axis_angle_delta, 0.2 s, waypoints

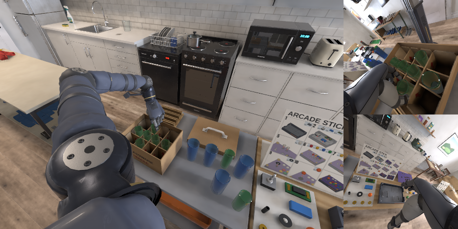R 451 -217 1270, 0 0 -100, 100 0 0, 96, tips 15 -12 123, 21 106 124, 4 106 125, -13 107 122, -28 104 102. L 333 552 920, 0 0 -100, 11 99 0, 29, tips 15 -16 124, 15 -77 125, 7 -43 70, -10 -41 61, -22 -39 55. Base. Head 54 42. Camera 99 68 1474, 43 60 -67, 81 -58 0

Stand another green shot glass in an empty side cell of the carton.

right position: 0.0 0.0 0.0
left position: 0.3 -0.2 3.7; rotation: -0.69 -0.72 0.06 0.1; gripper: 2.9; thumb: 0.0 0.0 0.0; index: 0.0 0.0 0.0; middle: 0.0 0.0 0.4; ring: 0.0 0.2 0.4; little: 0.0 0.1 0.4
base: 0.0 0.0 0.0
head: -0.1 0.0
